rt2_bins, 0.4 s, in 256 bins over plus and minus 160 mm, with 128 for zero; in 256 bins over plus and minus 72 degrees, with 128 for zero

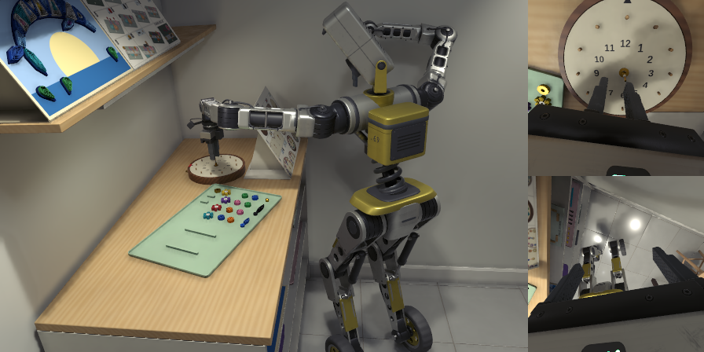R 359 -185 301, 0 0 -100, 0 -100 0, 110. L 477 473 82, 0 0 -100, 69 -72 0, 27. Base. Camera -1215 955 823, 83 -34 -44, -41 -91 -7

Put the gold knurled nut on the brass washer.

0 128 128 128 128 128 128 0 53 152 136 128 128 146 182 128 128 128
